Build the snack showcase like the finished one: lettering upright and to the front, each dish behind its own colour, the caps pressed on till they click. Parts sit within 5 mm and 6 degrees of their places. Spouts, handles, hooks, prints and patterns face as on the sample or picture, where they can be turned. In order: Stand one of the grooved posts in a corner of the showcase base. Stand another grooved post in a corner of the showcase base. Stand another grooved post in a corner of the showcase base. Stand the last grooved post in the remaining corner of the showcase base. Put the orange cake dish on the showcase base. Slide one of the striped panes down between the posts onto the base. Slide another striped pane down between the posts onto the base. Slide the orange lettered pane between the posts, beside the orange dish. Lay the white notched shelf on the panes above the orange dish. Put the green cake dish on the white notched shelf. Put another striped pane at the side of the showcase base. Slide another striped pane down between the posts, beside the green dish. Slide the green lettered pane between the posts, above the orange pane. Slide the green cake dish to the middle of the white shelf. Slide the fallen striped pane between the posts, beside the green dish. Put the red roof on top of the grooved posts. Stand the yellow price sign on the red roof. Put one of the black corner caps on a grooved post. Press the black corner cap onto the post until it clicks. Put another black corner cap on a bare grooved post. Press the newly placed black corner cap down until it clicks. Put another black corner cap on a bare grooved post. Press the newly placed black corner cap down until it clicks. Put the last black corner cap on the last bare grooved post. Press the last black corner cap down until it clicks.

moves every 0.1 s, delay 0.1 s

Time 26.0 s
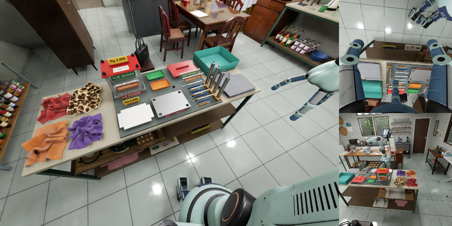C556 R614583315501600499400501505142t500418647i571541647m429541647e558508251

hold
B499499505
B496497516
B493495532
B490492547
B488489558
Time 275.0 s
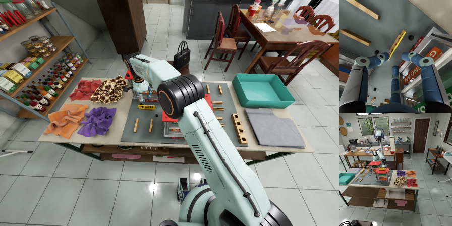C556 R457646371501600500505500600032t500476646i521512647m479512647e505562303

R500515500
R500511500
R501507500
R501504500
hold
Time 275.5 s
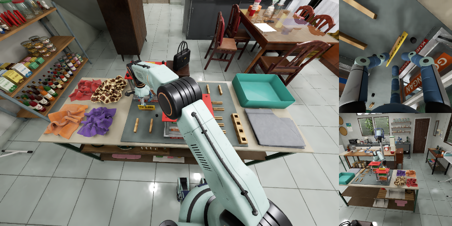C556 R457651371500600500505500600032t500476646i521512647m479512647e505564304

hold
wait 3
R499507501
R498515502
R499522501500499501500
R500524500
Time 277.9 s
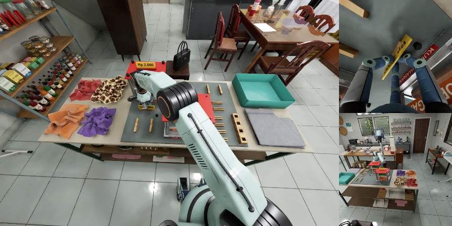C556 R456663372499600500504500600008t500487647i510506647m490505648e503570306

Ri494496499m501499499
Rt500506497i494496496m507495495
Rt500515492i485491489m517490488
Rt500522487i478486481m525485480
Rt500522487i476485479m526485479
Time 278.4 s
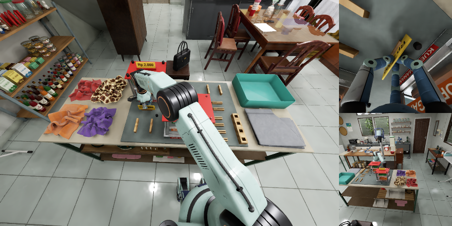C556 R456663372499600500504500600000t500489646i505504646m495504646e503570306

hold
hold
R500492500
R500482500
R500472500501500499500
R500464500
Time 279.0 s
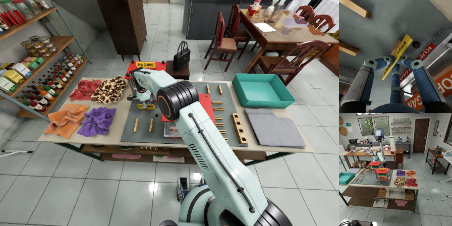C556 R456658372500600500504500600000t500490646i505504646m495504646e504566305

R499454500501500499500
R500448500501500499500
R503446498502500499500
R506445496502500499500
R511447493502500498500
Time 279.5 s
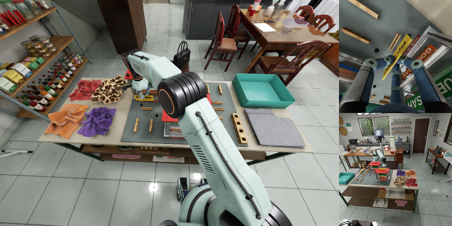C556 R457631371501600504504496600000t500490646i505504646m495504646e507553299

R518449489502500498500
R525454485502501498500
R532458481
R537467478501500499500
R541472476502500498500
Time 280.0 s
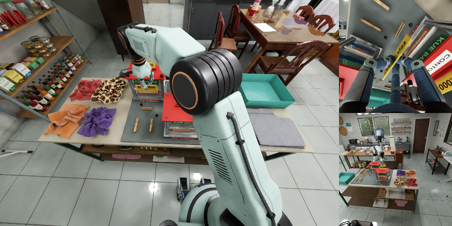C556 R470606364504600507504492600000t500490646i505504646m495504646e519531287

R543477475502500498500
R545480474
R545482474501500498500
R546482474
R546484473501500499500
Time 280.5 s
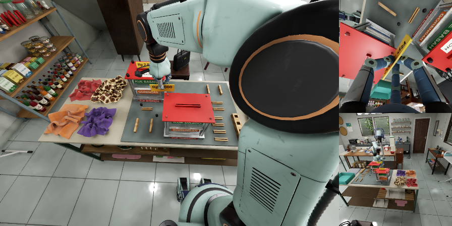C556 R495595349506599511504488599000t500490646i505504646m495504646e536514268

R545487473502501498500
R543493475
R539501478501500498500
R528509485501500498500
R517513491501500498500
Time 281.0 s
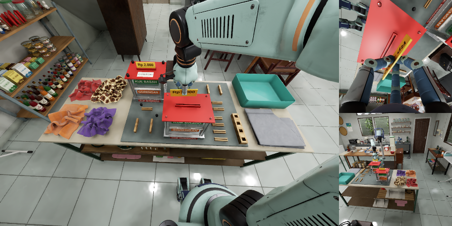C556 R517592336508599515504485599000t500490646i505504646m495504646e547507251

R508512495501500499500
R502509498
R500506500
R500504500
hold
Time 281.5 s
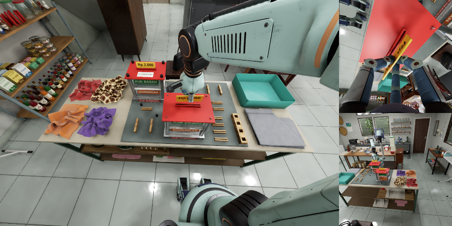C556 R521597334509598516504484599000t500490646i505504646m495504646e548507250

hold
hold
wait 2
R500505501500501499500
R500510501500502498500
R500510501
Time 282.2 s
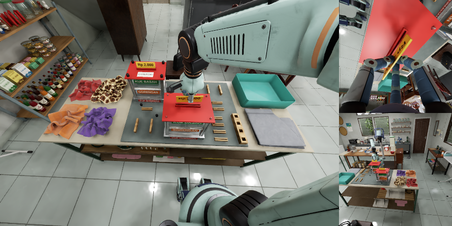C556 R521599334511598516505484599000t500490646i505504646m495504646e547508251

R500508500
R501506499
R500504498
R499503499499500500500
R499502500497500500500
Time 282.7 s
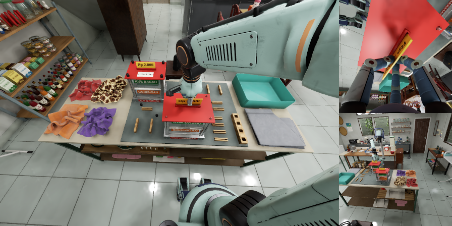C556 R521602334511598515505484599000t500490646i505504646m495504646e547508252

R499503503495500501500
R499504504492500503500
R501504506491499505500
R503505506491499506500
R503507504493500505500
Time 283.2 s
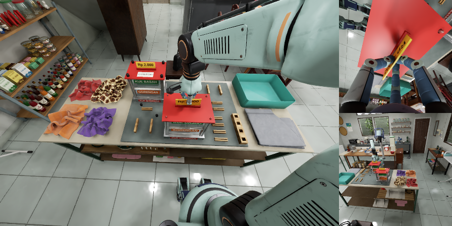C556 R521604336506600503505497600000t500490646i505504646m495504646e545510260

R502507503495500503500
R501504501
hold
hold
Rt500511494i487492491m513492491
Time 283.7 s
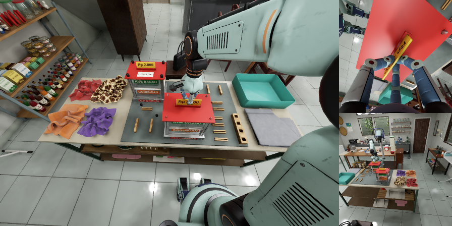C556 R521606336502600496505503600000t500490646i505504646m495504646e544511263

Rt500499500i499500500m501500500
Rt500498500i502501500m498501500
R500501500t500496500i503502500m497502500
Rt500491500i509505500m490505500
Rt500490500i509505500
Rt500495500
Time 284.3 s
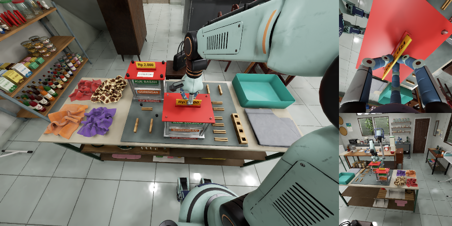C556 R521606336502600497505503600018t500480647i513508646m487508646e545511263

Ri505502500m496502500
Rt500502500
hold
hold
hold
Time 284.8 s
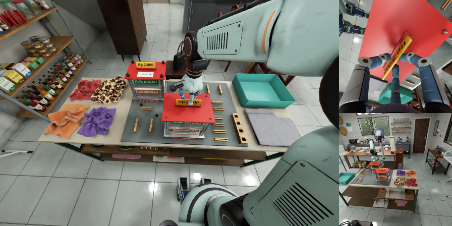C556 R521606336502600497505503600024t500480647i517510646m483510646e544511263

hold
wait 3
R500492500t500497500i503501500m497501500
R499483500
R496475501500501500500
R490472504500502500500
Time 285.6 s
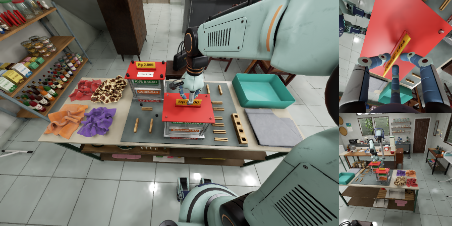C556 R521601336502600497505503600028t500478647i520511646m481511646e545510261

R476481509500502500500
R462494514500503500500
R454506517500503501500
R452514517501502501500
R452519517501502501500
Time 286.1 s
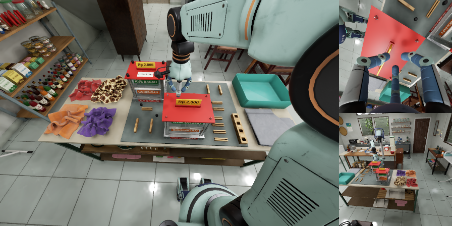C556 R503596343502600497510503599030t500477647i520511646m480511646e537515271

R454522516501502501500
R456527516501502501500
R458531516501502500500
R464537515501503500500
R470543513501503501500
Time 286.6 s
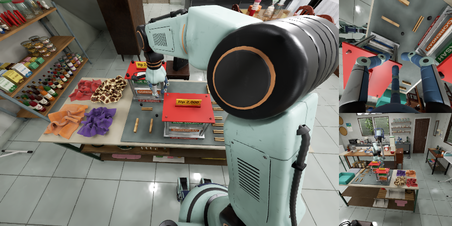C556 R479610352502600498514502599030t500477647i520511646m480511646e522528285

R480548511501503501500
R488552508501502501500
R497553506501502501500
R504553503501503501500
R508549501
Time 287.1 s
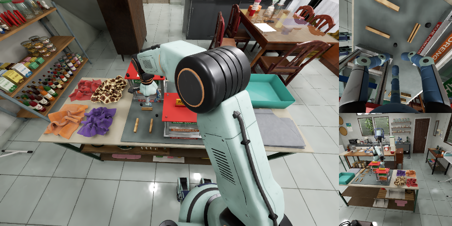C556 R472640357501600499520501598030t500477647i520511646m480511646e516540294

R510544501501502501500
R509535501
R506525500501501500500
R503516500
R502510499
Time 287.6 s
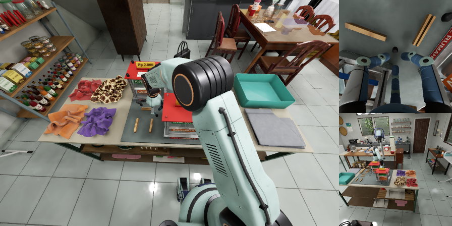C556 R475657357500600500522500598030t500477647i520511646m480511646e515546299

R502506500
R501504500
hold
R500500500
hold
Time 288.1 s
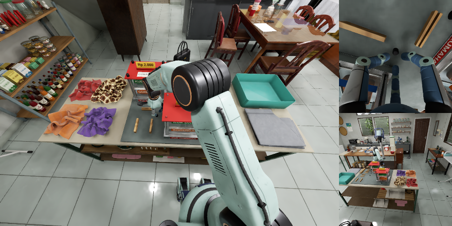C556 R476659357500600500522500598030t500477647i520511646m480511646e515546299

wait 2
R500508501500501500500
R499515501
R499519501
R500519500
R501516500
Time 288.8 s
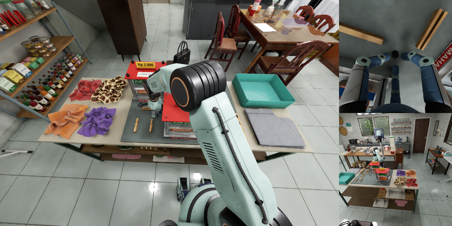C556 R476666357500600500522500597030t500477647i520511646m480511646e513551301

R501512500
R500506500
hold
hold
hold
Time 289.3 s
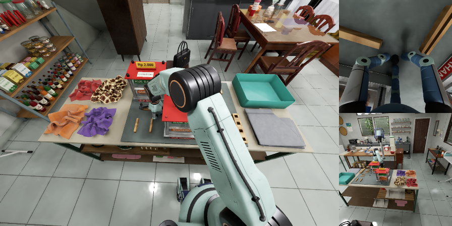C556 R476670357500600500522500597030t500477647i520511646m480511646e513553302

Rt500512500i490495500m510494500
hold
Rt500506500i493496500m507496500
Rt500503498i495497498m504498498
Rt500506496i492495495m508496495
hold
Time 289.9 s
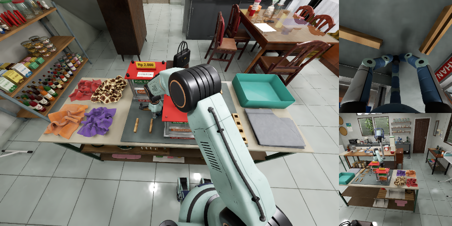C556 R476670357500600500522500597014t500486646i514508647m487507647e513553302

hold
hold
R500493500
R500485500
R499478500
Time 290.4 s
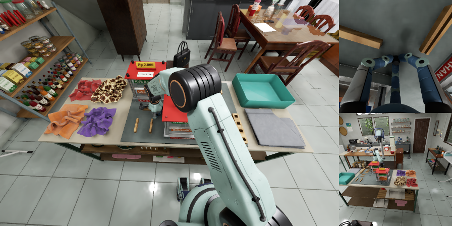C556 R476668357500600500522500597014t500486646i514508646m487507646e513551301

R497473501
R494466503
R493458504
R494453504
R496449503
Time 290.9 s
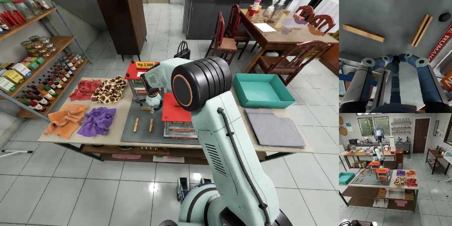C556 R473647359500600500523500597014t500486646i514508646m487507646e515543296

R500447502
R505448501
R511450499
R517451497
R525455495
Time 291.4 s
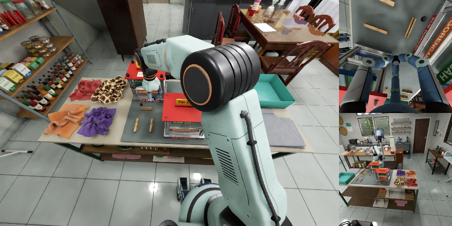C556 R477619359500600501523499597014t500486646i514508646m488507646e521532289

R530459493
R531467492
R528473493
R524482494
R517490496
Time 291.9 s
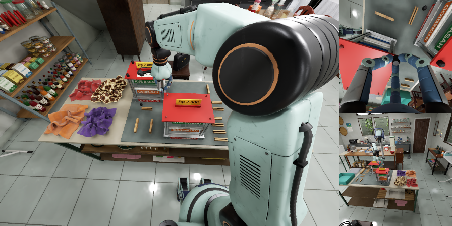C556 R492603355500600501523499597014t500486646i514508646m488507646e531522280

R510499497
R505504499
R502505500
R501504500
hold
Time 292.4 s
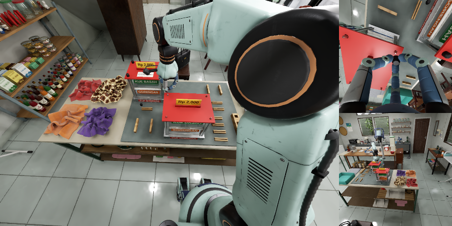C556 R496603354500600500523500597014t500486646i514508646m488507646e533521279

hold
hold
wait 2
R500505500t500505498i491496496m506496497
R500511499
R500513499
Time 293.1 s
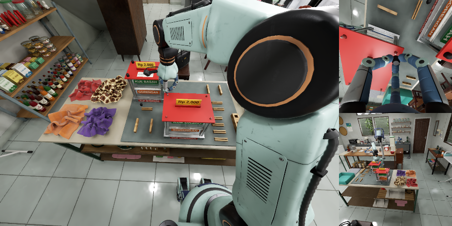C556 R496606354500600500523500597014t500486646i514508646m487507646e533521279

R501513500
R501511500
R500510500
R500509500
R500508500
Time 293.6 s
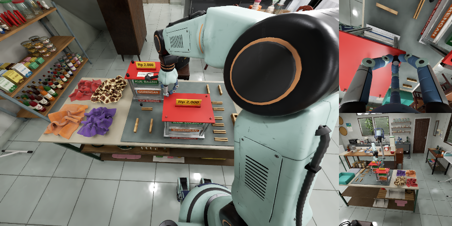C556 R496612354500600500523500597014t500486646i514508646m487506646e532522281

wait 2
R500501500t500504498i494496496m505498497
Rt500501499i498499499m502499499
Rt500499500i501501500m499500500
Rt500497500i503502500m497502500
R500501500t500495500i504503500m496503500
Rt500490500i508505500m492506500
